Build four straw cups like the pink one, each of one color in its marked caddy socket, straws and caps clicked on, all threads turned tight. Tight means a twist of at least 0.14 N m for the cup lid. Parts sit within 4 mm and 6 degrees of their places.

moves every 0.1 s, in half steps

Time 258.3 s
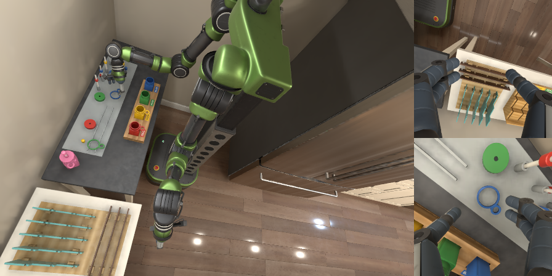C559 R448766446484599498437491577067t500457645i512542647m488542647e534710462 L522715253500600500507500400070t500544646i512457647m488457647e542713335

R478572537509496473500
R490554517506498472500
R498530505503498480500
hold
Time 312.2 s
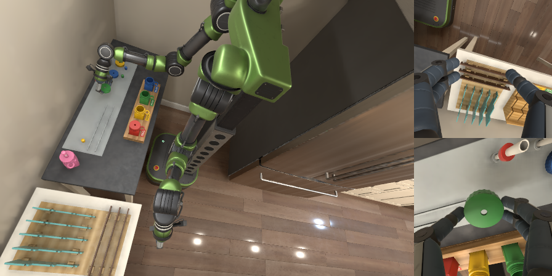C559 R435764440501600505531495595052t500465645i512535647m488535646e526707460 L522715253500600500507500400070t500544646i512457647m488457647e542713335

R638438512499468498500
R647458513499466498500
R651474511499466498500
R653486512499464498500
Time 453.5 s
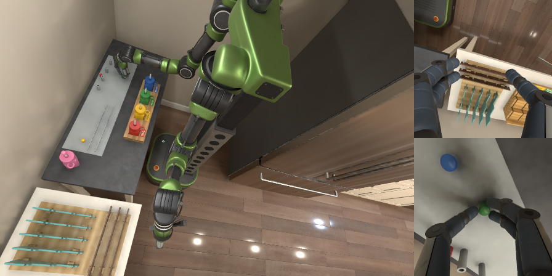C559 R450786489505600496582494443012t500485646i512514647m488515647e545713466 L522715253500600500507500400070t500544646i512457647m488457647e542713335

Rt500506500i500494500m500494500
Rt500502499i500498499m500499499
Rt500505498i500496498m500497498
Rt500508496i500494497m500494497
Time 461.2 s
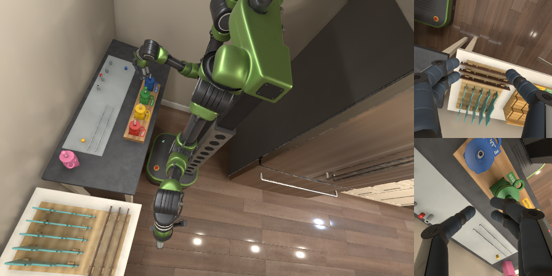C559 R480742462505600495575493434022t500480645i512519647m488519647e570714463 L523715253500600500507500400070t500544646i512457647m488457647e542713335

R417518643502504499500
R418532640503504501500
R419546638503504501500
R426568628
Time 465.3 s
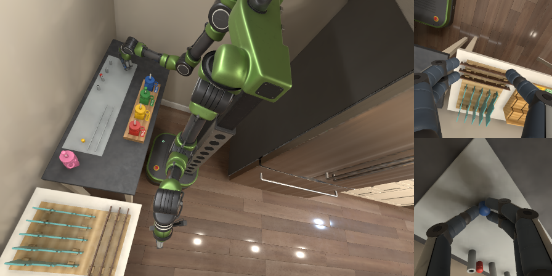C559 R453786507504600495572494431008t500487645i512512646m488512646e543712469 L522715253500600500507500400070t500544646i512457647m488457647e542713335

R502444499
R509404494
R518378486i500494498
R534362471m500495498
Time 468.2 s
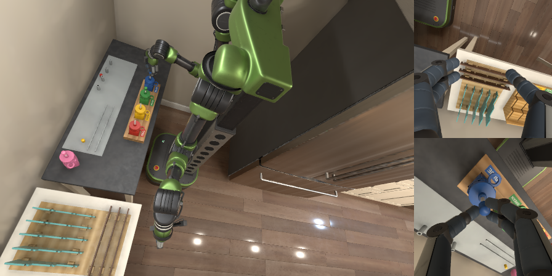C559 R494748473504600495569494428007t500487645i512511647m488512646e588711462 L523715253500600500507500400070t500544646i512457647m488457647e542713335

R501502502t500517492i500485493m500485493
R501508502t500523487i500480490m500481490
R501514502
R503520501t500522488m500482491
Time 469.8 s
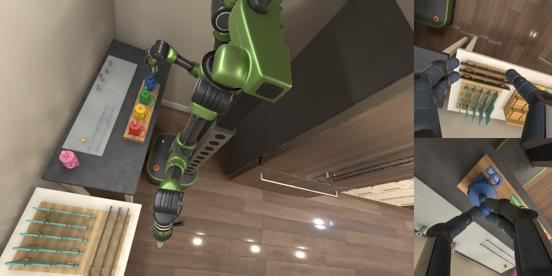C559 R494748473504600495569494428004t500490643i512511646m488511646e588711462 L523715253500600500507500400070t500544646i512457647m488457647e541713335

hold
hold
R501508502
R501516502
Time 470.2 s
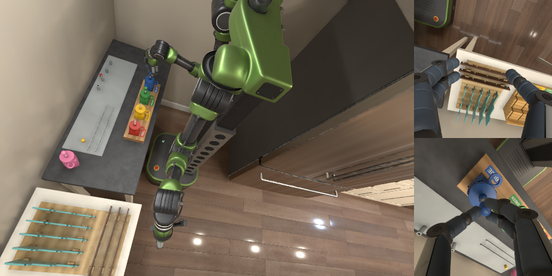C559 R494749472504600495569494428004t500490643i512511646m488511646e588711462 L523715253500600500507500400070t500544646i512457647m488457647e541713335

R501516502
hold
R503504501
hold
hold
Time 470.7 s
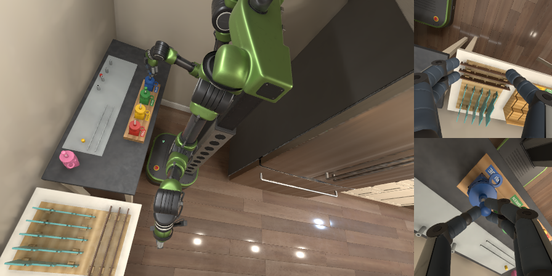C559 R494750473504600495569494428004t500490643i512511646m488511646e589711462 L523715253500600500507500400070t500544646i512457647m488457647e542713335

Rt500519491i500483493m500484493 L488518513500502500500t500492500i500508500m500508500
R503502501t500508497i500493497m500494497 L477542529502504499500t500488500i500512500m500512500
Rt500495501i500504500m500504500 L457570549502508499500t500488500i500512500m500512500
R503500501t500491502i500508501m500508501 L443588563501512502500t500488500i500512500m500512500
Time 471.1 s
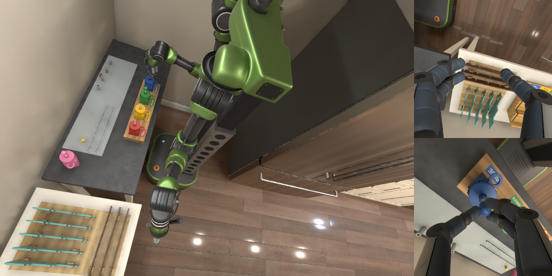C559 R494749473504600496569494428007t500488643i512512646m488512646e589711462 L519722257500600501505501400050t500534646i512467647m488467647e543714341

Rt500490502i500508500m500508501 L430598577501516502500t500487500i500512500m500512500
R503494501t500492502i500507501m500507501 L421600589501518502500t500495500i500505500m500505500
R501474502t500497501i500503501m500503501 L414594597503520501500t500490497i500508498m500508498
R500448506t500501500i500500501 L409586601503520501500t500496500i500503500m500503500
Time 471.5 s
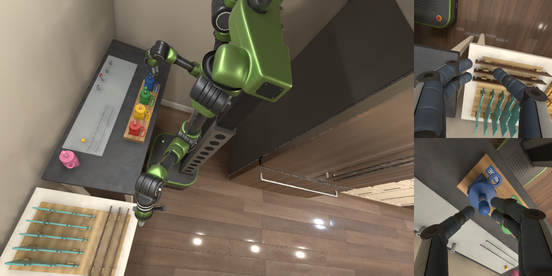C559 R494748473504600495569494428024t500478646i512520647m488520647e588711462 L505739272500600501495501400029t500523645i512477646m488477646e549714356

R493416526t500501500i500499500m500499500 L404570605503522501500t500490497i500507498m500507498
R485400555501500502500t500501500 L399554609501522502500t500480491i500516495m500516495
R472414597503500503500 L394532613503524501500t500498500i500502500m500502500
R465436628506500504500 L391514616503524501500t500508503i500497502m500497502
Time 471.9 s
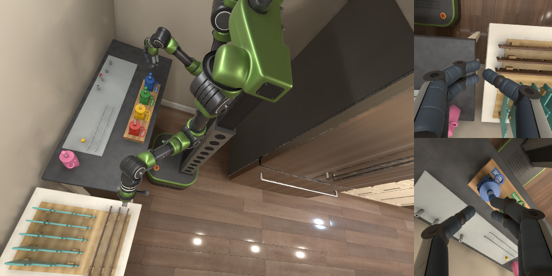C559 R492733481503600496569495428022t500480646i512519647m488519647e580713460 L487750291501600502481502402002t500508640i512488643m488488643e555714360

R463436633506502504500 L389504617503524501500
R469422618506502504500 L390500619503524501500
R478418586505500502500 L389496617503524501500
R487430559 L390496619504524500500
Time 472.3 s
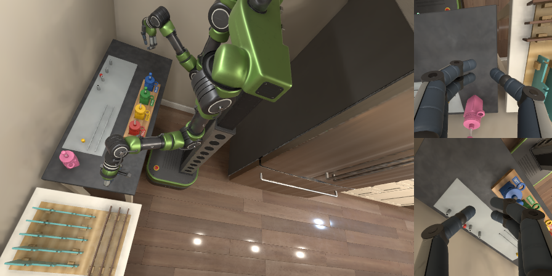C559 R486721502501600499569499427022t500480646i512519647m488519647e562714463 L468751312502600502467503406021t500520645i512482646m488482646e552714355

R495456530 L389496617504522500500
R501478513503500501500 L389496617504522500500
L389494617504524500500
L389494617504524500500
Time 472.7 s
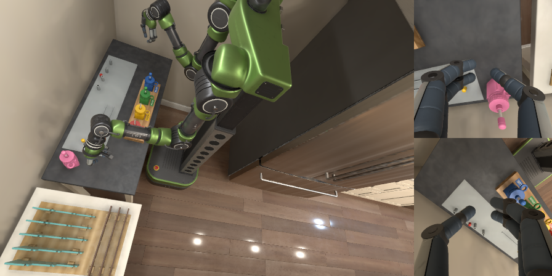C559 R485715506500600500569500427022t500480646i512519647m488519647e557714465 L448751333503600503454504412021t500520645i512482646m488482646e539714352

L389496617504524500500
L389502617503524501500
L394520613503524501500
R502500499 L403546603503520501500
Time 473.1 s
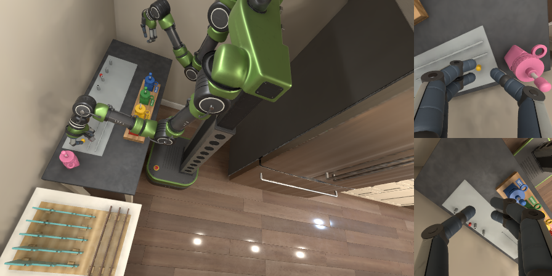C559 R485715506500600500569500427022t500480646i512519647m488519647e557714465 L428752354504600504441505420021t500520645i512482646m488482646e521711356

L433582574503514501500
L462608541503508501500
L487608516
L497586503
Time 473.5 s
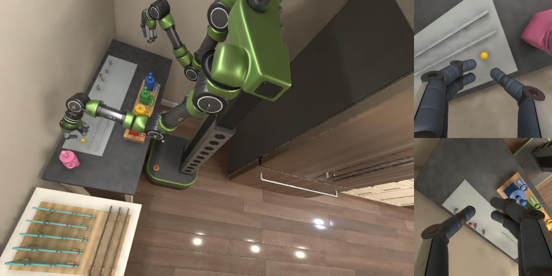C559 R485715507500600500569500427022t500480646i512519647m488519647e557714465 L419766364505600504436506424021t500520645i512482646m488482646e513708359

L502552499
hold
hold
hold
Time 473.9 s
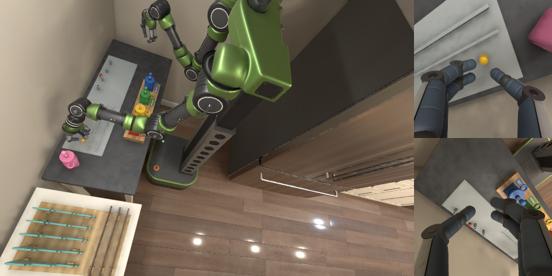C559 R485715506500600500569500427022t500480646i512519647m488519647e557714465 L419775364504600505436506424021t500520645i512482646m488482646e512708359

hold
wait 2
R503498497 L502498495
hold
hold
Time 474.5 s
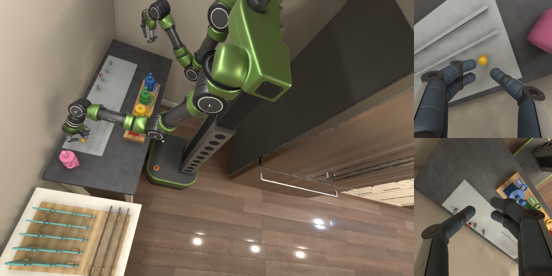C559 R485715506500600500569500427022t500480646i512519647m488519647e557714465 L419775364504600505436506424021t500520645i512482646m488482646e512708359

hold
L502500499
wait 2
L502514499
L503532501500502500500
L503546501
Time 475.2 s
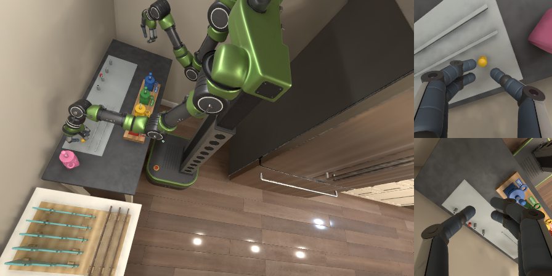C559 R485715506500600500569500427022t500480646i512519647m488519647e557714465 L419778364504600505435506424021t500520645i512482646m488482646e512708359

L501548502
L502538499
L502526499
L502514499
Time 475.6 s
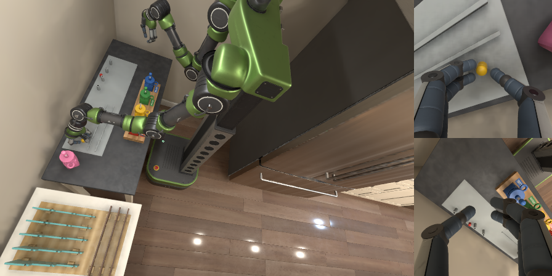C559 R485715506500600500569500427022t500480646i512519647m488519647e557714465 L419785364504600505435506424021t500520645i512482646m488482646e510707360

hold
hold
hold
Lt500497500i500503500m500503500
Lt500496500i500504500m500504500
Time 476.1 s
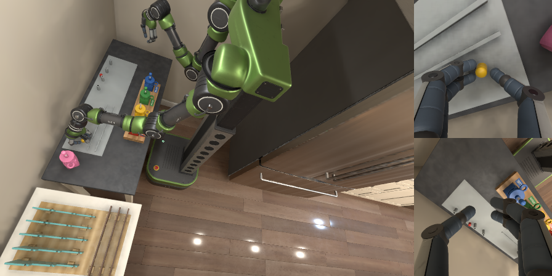C559 R485715506500600500569500427022t500480646i512519647m488519647e557714465 L419786364504600505435506424019t500518645i512483646m488483646e510707360

Li500504500m500504500
Lt500496500i500504500m500504500
Lt500496500i500504500m500504500
Li500504500m500504500
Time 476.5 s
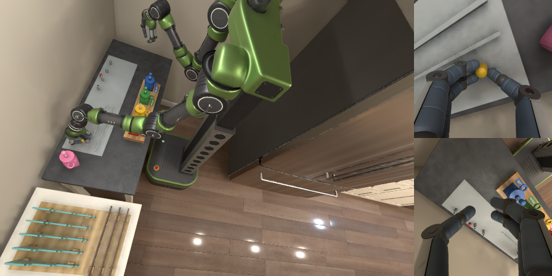C559 R485715506500600500569500427022t500480646i512519647m488519647e557714465 L419786364504600505435506424011t500515645i512487647m488487646e510707360

Lt500501500i500499500m500505500
Lt500499500i500501500m500501500
Lt500495499i500503499m500502499
Lt500493497i500505498m500503498
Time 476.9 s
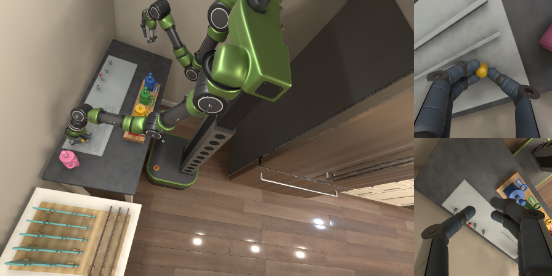C559 R485715506500600500569500427022t500480646i512519647m488519647e557714465 L419786364504600505435506424009t500514645i512487647m488488647e510707360

Lt500496499i500503499m500502499
Lt500497499i500504499m500503499
Lt500496499
Lt500495498
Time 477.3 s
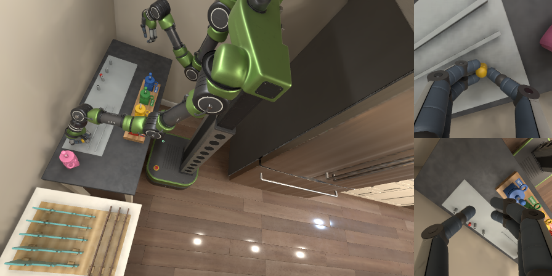C559 R485715506500600500569500427022t500480646i512519647m488519647e557714465 L419786364504600505435506424008t500513645i512488647m488488646e510707360

Lt500494498i500505499m500504499
Li500505498
L502494499
L503472501
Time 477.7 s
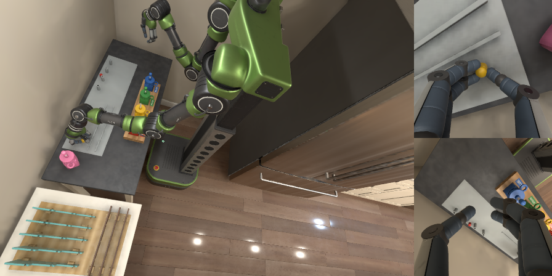C559 R485715506500600500569500427022t500480646i512519647m488519647e557714465 L419786364504600505435506424008t500513645i512488647m488489647e510707360

L505442502
L512406508500502500500
L524378516500506500500
L546366534500510500500i500506498m500505498
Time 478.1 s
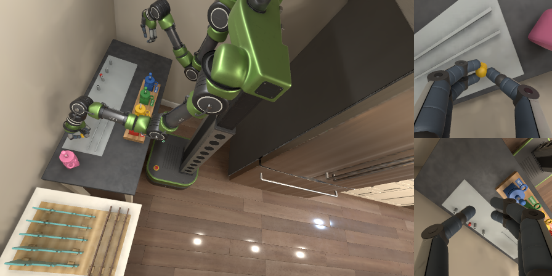C559 R485715506500600500569500427022t500480646i512519647m488519647e557714465 L421769366504600505433506426008t500513645i512488647m488489647e515709359

L567368551500514500500t500493498m500506498
L587386569499518498500t500492497i500507497m500506497
L603404580499522498500
L613428589499526498500
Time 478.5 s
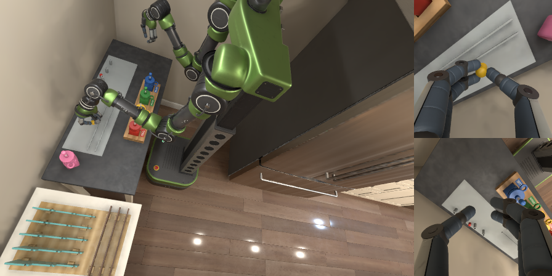C559 R485715506500600500569500427022t500480646i512519647m488519647e557714465 L436749378504600504425505434007t500512645i512488646m488489646e525712360

L621446594499526498500
L625462597501528497500
L628472600501528497500
L628482600501528497500
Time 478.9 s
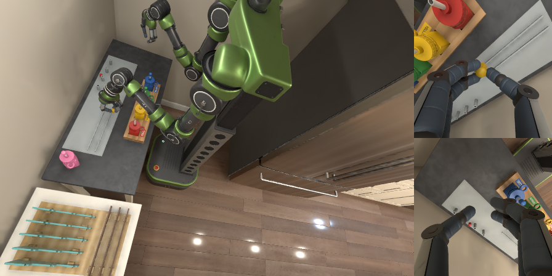C559 R485715506500600500569500427022t500480646i512519647m488519647e557714465 L458742395505600503415505447007t500512645i512488646m488489646e537714359

L628490600501528497500
L622496596501528497500
L615500590502526499500
L594502575502520499500
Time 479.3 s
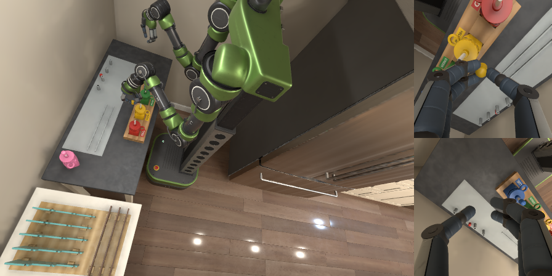C559 R485715506500600500569500427022t500480646i512519647m488519647e557714465 L479741412505600502408505462007t500512645i512488646m488489646e544714356

L572502556502516499500
L543502532
Lt500494497i500506498m500504498
L508500503t500495498i500505498m500503499
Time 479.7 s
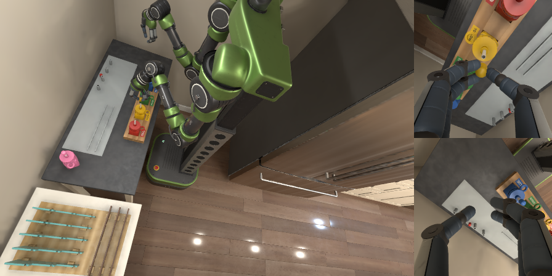C559 R485715506500600500569500427022t500480646i512519647m488519647e557714465 L486741418505600502406506467007t500513645i512488646m488489646e545714356

hold
hold
L504504490499500498500m500504499
L505510481
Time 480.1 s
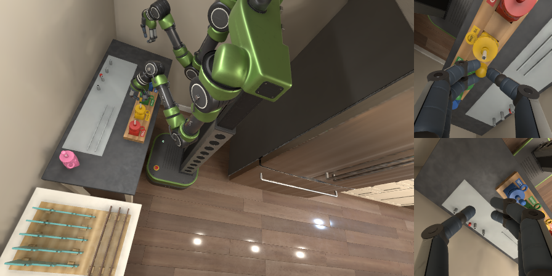C559 R485715506500600500569500427022t500480646i512519647m488519647e557714465 L486742418506600502406506467007t500513645i512488646m488489646e545714355

L507518480
L505524485
L505526491
L503524497
